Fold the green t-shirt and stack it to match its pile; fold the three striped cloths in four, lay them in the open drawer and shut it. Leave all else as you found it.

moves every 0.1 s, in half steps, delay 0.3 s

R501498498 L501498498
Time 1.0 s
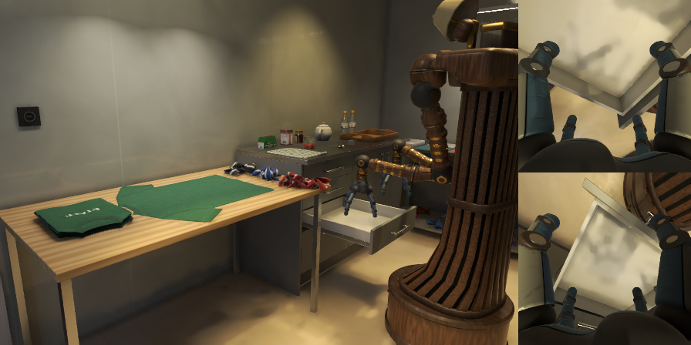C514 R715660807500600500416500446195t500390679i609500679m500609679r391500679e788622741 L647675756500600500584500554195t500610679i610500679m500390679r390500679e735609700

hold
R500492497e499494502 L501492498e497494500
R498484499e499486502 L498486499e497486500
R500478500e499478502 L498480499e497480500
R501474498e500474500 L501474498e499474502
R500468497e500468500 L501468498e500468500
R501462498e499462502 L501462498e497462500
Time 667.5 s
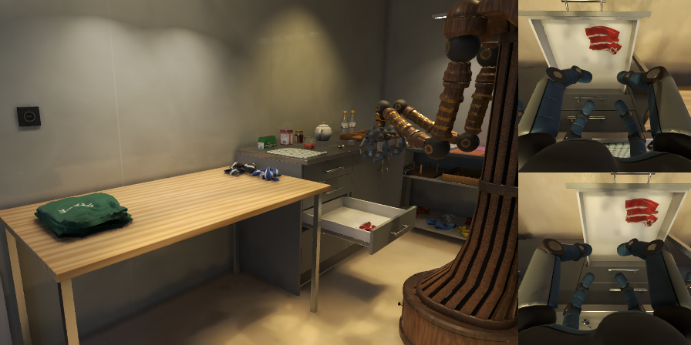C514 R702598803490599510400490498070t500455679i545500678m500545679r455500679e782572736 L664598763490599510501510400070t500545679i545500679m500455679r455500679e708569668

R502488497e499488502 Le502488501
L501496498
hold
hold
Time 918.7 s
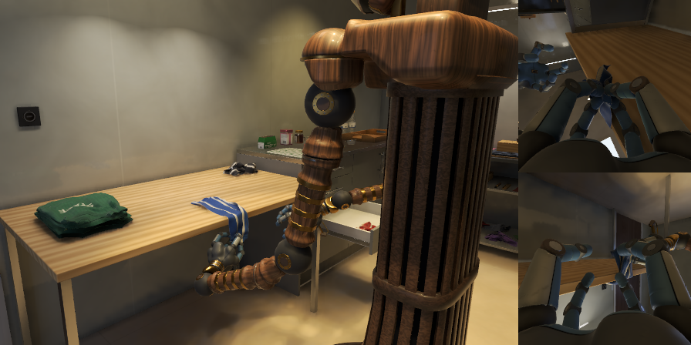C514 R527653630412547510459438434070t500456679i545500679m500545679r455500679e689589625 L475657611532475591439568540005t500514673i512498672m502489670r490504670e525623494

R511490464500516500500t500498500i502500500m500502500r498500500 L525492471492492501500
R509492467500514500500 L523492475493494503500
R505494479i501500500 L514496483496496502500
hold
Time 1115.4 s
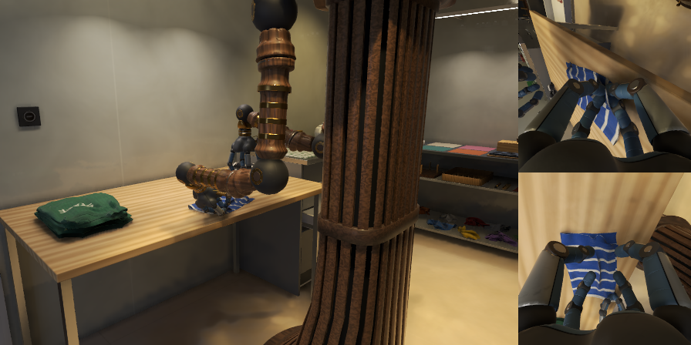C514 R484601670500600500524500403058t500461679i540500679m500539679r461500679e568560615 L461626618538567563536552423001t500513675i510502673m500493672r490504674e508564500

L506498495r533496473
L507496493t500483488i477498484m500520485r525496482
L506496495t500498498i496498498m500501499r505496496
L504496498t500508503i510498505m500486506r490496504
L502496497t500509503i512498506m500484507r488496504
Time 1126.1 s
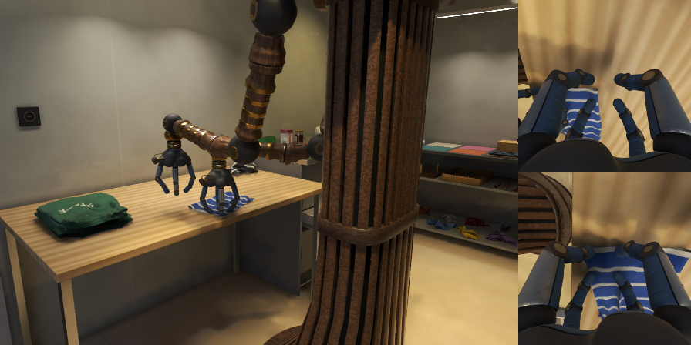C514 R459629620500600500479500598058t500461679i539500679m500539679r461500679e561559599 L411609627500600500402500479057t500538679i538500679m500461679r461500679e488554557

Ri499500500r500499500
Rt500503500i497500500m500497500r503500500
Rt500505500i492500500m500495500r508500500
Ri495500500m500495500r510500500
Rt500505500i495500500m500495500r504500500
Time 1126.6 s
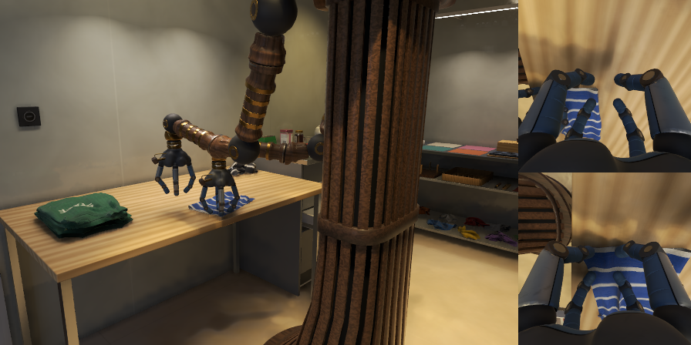C514 R459629620500600500479500598058t500461679i539500679m500539679r461500679e561559599 L411609627500600500402500479057t500538679i538500679m500461679r461500679e488553557

Rt500505500i495500500m500495500r504500500
Rt500501500i499500500m500499500r501500500
Rt500511495i483500492m500482492r518500492
Rt500521488i469500482m500468482r532500482
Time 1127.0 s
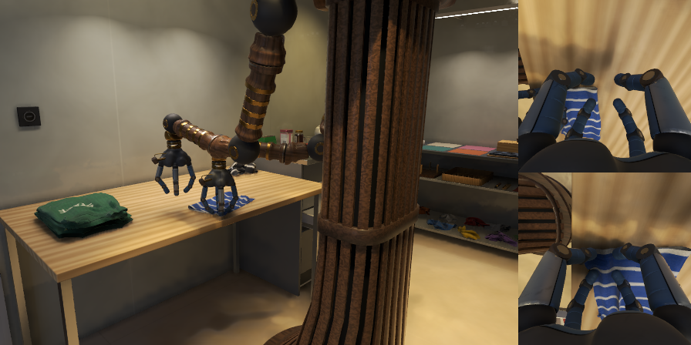C514 R459629620500600500479500598047t500467679i533500679m500534679r468500678e561559599 L411609627500600500402500479057t500538679i538500679m500461679r461500679e488554557

Rt500527484i462500475m500461475r538500475
Rt500521487i471500480m500470479r529501480
Rt500516490i477501484m500475483
Rt500516490r525501483
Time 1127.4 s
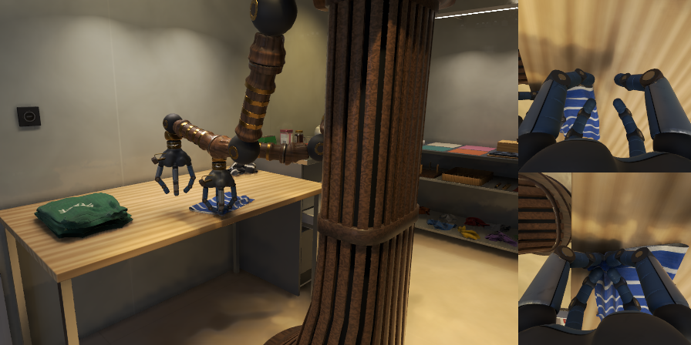C514 R459630620500600500479500598012t500483672i513500669m500514670r487499670e561560599 L411609627500600500402500479057t500538679i538500679m500461679r461500679e488554557

Rt500516490i476501484m500475482
Rt500517490m500474482
Rt500517489i475501483m500474481r526501481
Rt500518489
Rt500518488i474501481m500473480r527501480
hold
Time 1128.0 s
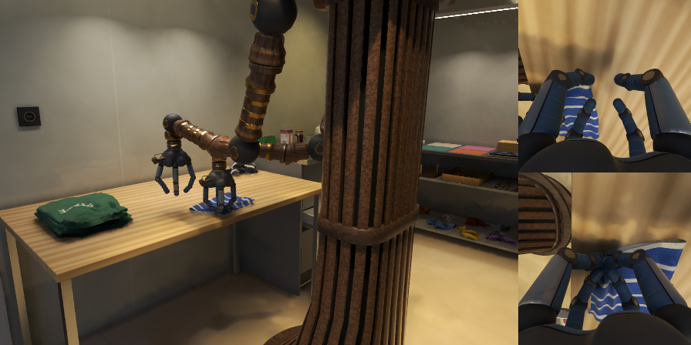C514 R459630620500600500479500598010t500484673i512499670m500514671r488499671e561560599 L411609627500600500402500479057t500538679i538500679m500461679r461500679e488554557

Rt500518488m500472480
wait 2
Rt500519487m500472479r528501479
hold
Ri473501481
R501500498502500501500
R504498498506500509500 L505500503
R507496497512500518500 L508502506
R508494496515500523500i473501480 L511504508
R508494496514500525500 L513504506
R507496497514500525500 L521508508
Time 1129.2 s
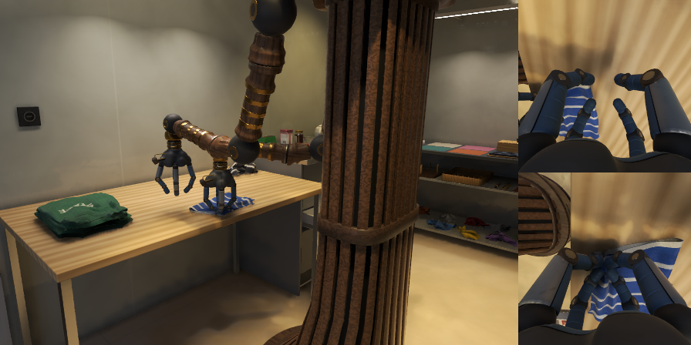C514 R459630620495600503479496598010t500484673i512499671m500513672r488499671e563560599 L412609628500600500402500479057t500538679i538500679m500461679r461500679e488554557

R505498496516500526500 L532512510
R505500496516500526500 L536514511500498500500
R507500497514500525500 L536516511
R506500495514500525500 L536516511500498500500
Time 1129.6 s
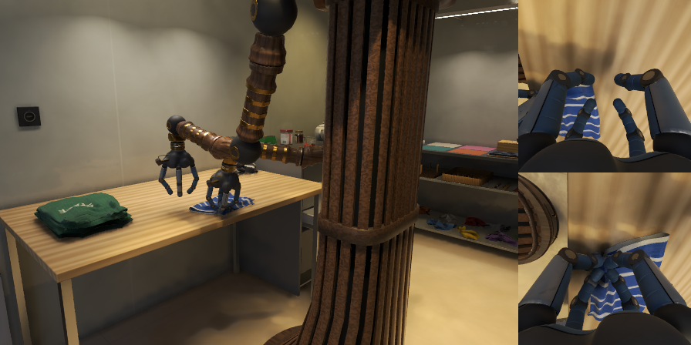C514 R459629620477596514482482597010t500484673i512499671m500513672r488499671e577563600 L415611630500600500402500479057t500538679i538500679m500461679r461500679e489554557

R505498496516500526500 L536516511500498500500
R507500497516500526500 L538514512500498500500
R505500496516500526500 L535514510500498500500
R504500498510500517500 L523510506500498500500
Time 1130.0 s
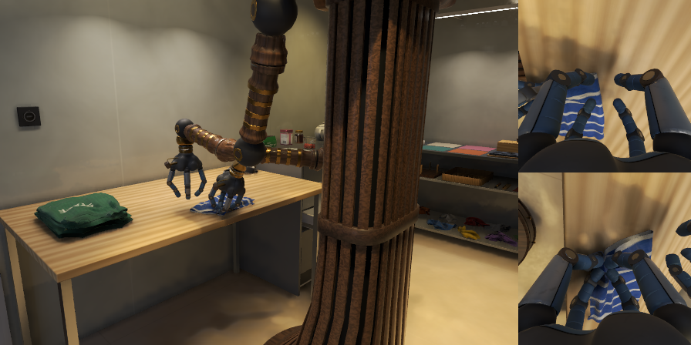C514 R459628619462589523486469594010t500484673i512499671m500513672r488499671e591565602 L422614632500600500403500478057t500538679i538500679m500461679r461500679e492555555

hold
hold
hold
L501498498
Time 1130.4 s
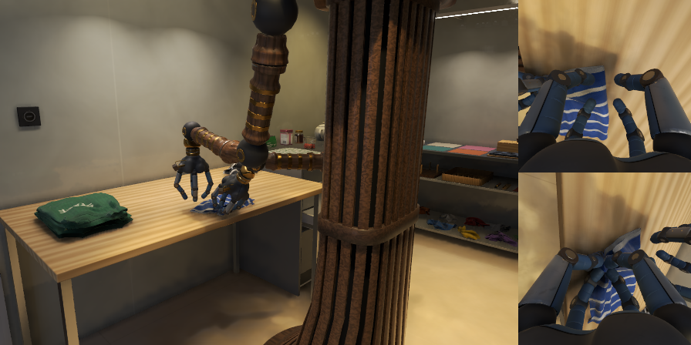C514 R460628619448579532492458590010t500484673i512499671m500513672r488499671e600564604 L429618634499600499403499476057t500538679i538500679m500461679r461500679e495556554

hold
R501498498499498504500 L506502495500498500500
R503498500500498510500 L513514489500492500500
R504500501501498513500 L519522484500488500500
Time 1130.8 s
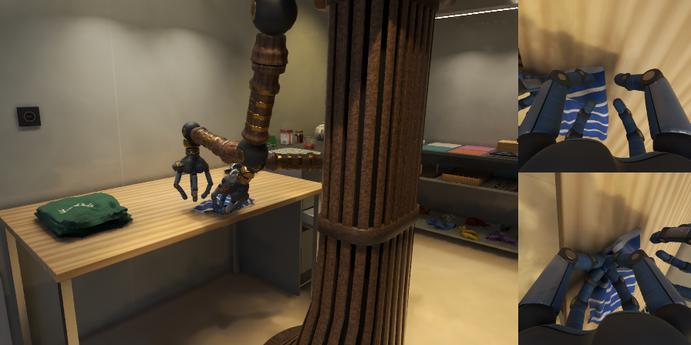C514 R460628619448579532492458590010t500484673i512499671m500513672r488499671e600564604 L429618634500600500403500476057t500538679i538500679m500461679r461500679e495556554

R504500498501496516500 L521524481500486500500
R502498497500498514500 L519522484500490500500
L511516491
L505514493500498500500
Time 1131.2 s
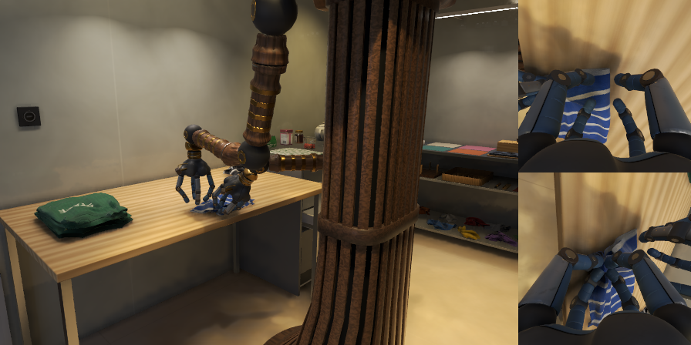C514 R460628619443576531494458590010t500484673i512499671m500513672r488499671e604564605 L431621633500600500404500471057t500538679i538500679m500461679r461500679e496557551

L503512495
L503510495
L502508497
L501508498
